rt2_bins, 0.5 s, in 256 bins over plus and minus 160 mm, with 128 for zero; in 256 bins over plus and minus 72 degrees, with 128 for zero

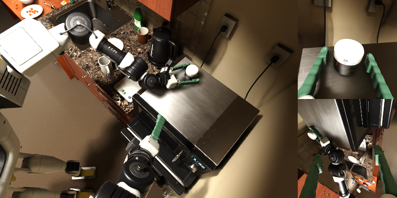R 631 131 1311, 13 67 -74, -64 -51 -57, 124. L 851 488 1162, 89 37 -26, 39 -92 0, 90. Camera 629 -47 1912, 1 46 -89, 100 0 1

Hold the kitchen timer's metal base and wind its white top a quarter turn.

0 128 128 128 128 128 128 0 107 119 139 128 128 128 70
